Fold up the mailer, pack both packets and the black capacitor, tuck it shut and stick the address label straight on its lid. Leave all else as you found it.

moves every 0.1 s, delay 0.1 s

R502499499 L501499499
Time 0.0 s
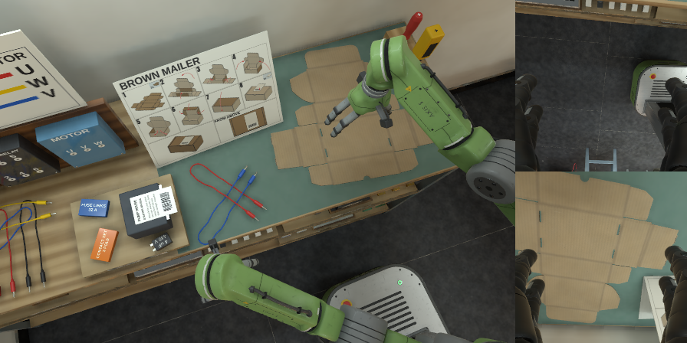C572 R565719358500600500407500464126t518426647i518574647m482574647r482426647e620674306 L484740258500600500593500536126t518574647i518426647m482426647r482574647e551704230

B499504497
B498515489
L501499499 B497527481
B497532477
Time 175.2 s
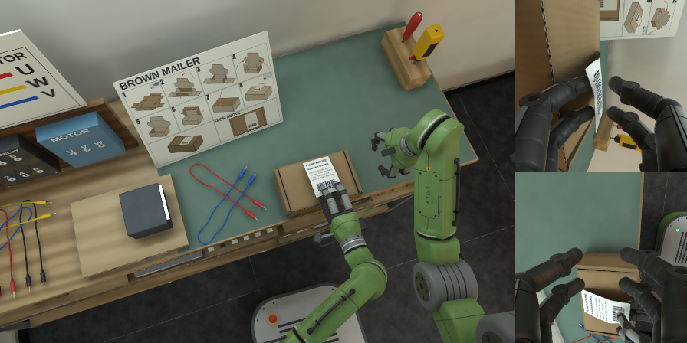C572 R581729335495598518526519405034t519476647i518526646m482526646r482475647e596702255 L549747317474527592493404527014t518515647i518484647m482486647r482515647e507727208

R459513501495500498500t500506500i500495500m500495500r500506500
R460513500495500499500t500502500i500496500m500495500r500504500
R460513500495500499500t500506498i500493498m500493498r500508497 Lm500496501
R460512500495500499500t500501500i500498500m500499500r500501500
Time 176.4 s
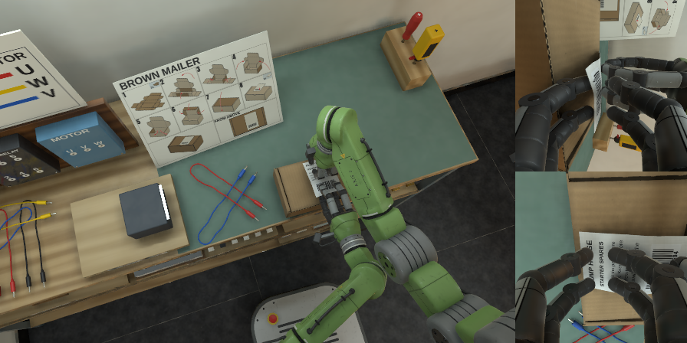C572 R543748336500600500527500404014t519485647i518515646m482515647r482485646e578703270 L549746317474528592493404527014t518515647i518484647m482485647r482515647e507727208

R500510499 L500500499500500500500
R500509499
R500508499
R500508499 Li500501500
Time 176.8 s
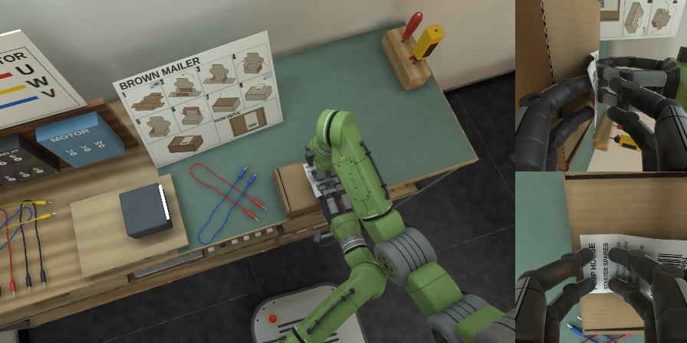C572 R544752336500600500527500404014t519486646i518515646m482515646r482486646e579705269 L549746317474528592492404527014t518515647i518484647m482485647r482515647e507727208

Rr500499501
Ri500499500
Rr500498501
Rt500498501
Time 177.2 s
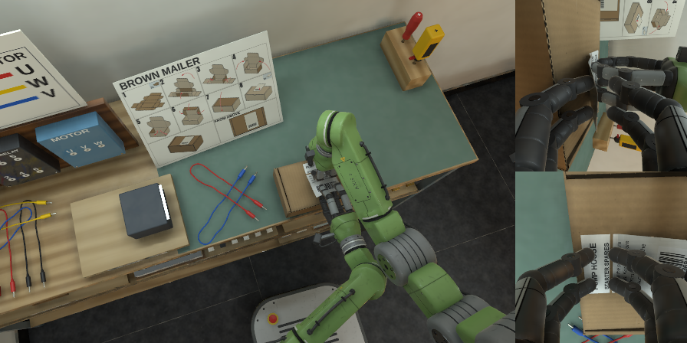C572 R543752336500600501527501404013t519486646i518515646m482515646r482486646e579705269 L549746316474528592493404527013t518515647i518485647m482485647r482515647e507727208

Rt499498502r500497502
Rt499497502i500499501 Li500500499
L500501496
Rr500496502 L501501492
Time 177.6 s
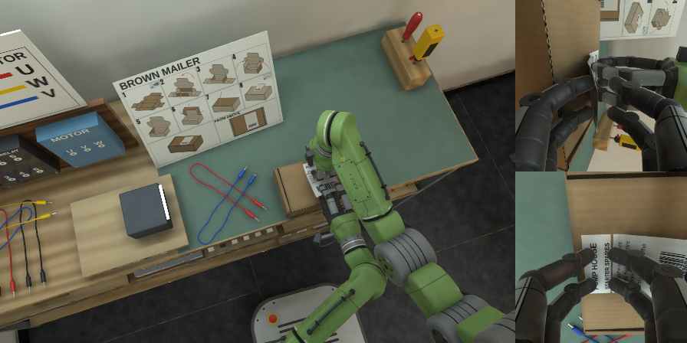C572 R543752336500600501527501404012t519487646i518515647m482515646r482487646e579705269 L549746316474528592492404527013t518515647i518485647m482485647r482515647e507727208

Rt500496502 L502501489
Rr500495502 L502501487
Rt500495502r500494502 L501501485i500504497
Rt500494502i500499500 L501500485i500505497
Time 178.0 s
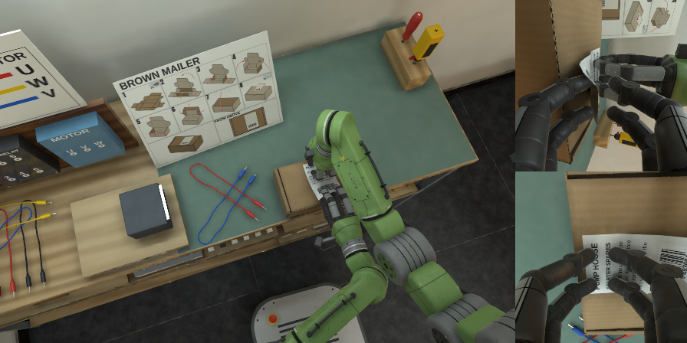C572 R543752336500600501527501404012t518488646i518515647m482515646r482487646e578705269 L550747314474527593492404526017t518515647i518481649m482484647r482515647e506727207

Rt500493502r500493502 L501498489i500507496m500501500
Li500507497m500502500
Li500505498m500503500
Ri500501500 L500500501
